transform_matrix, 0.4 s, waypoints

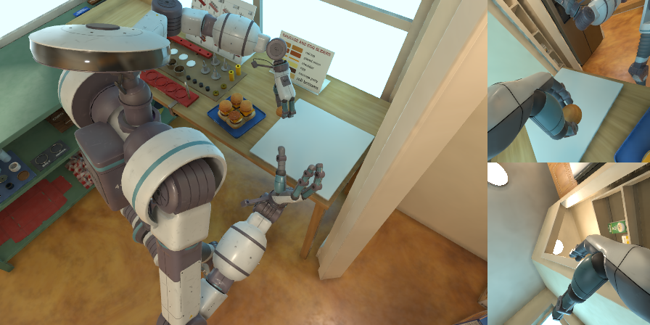R 325 -288 1249, 48 34 81, -7 -91 42, 119, tips 21 -14 152, 30 130 154, 6 130 154. L 619 55 972, 1 -1 -100, 29 96 0, 43, tips 21 -26 153, 33 -90 154, 9 -89 154. Base. Camera -79 -601 1998, 32 45 -83, 77 -64 -5
right matrix: -0.876 -0.066 0.478 0.325 0.254 -0.905 0.341 -0.288 0.410 0.420 0.810 1.249; gripper: 0.119; thumb: 0.021 -0.014 0.152; index: 0.030 0.130 0.154; middle: 0.006 0.130 0.154
left matrix: -0.957 0.289 0.012 0.619 0.289 0.957 -0.007 0.055 -0.013 -0.003 -1.000 0.972; gripper: 0.043; thumb: 0.021 -0.026 0.153; index: 0.033 -0.090 0.154; middle: 0.009 -0.089 0.154
base: 0.000 0.000 0.000

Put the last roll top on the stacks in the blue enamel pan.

right matrix: -0.880 -0.072 0.469 0.325 0.255 -0.906 0.339 -0.288 0.400 0.418 0.816 1.249; middle: 0.006 0.130 0.155
left matrix: -0.873 0.488 0.000 0.555 0.488 0.873 -0.008 0.133 -0.004 -0.007 -1.000 0.970; gripper: 0.042; thumb: 0.021 -0.027 0.153; index: 0.034 -0.090 0.154
